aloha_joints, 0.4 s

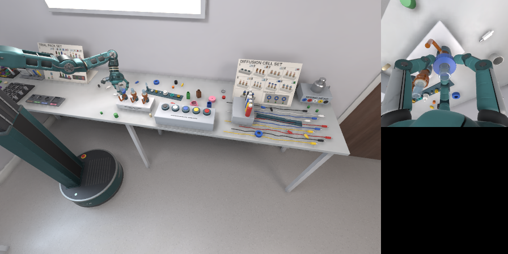R joints -30 48 38 -34 -109 -60, 539 199 125, 0 0 -100, 8 100 0, 44, tips 0 -30 152, 26 15 152, -26 15 152. Torso joints 835. Base. Camera 866 -908 986, 9 61 -79, 98 -18 -3
[-0.525, 0.839, 0.669, -0.587, -1.894, -1.042, 0.30, 0.000, -0.030, 0.152, 0.026, 0.015, 0.152, -0.026, 0.015, 0.152, 0.835, 0.000, 0.000, 0.000]

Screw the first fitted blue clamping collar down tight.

[-0.508, 0.924, 0.491, -0.498, -1.910, -0.831, 0.20, 0.000, -0.019, 0.149, 0.013, 0.008, 0.147, -0.014, 0.009, 0.147, 0.835, 0.000, 0.000, 0.000]
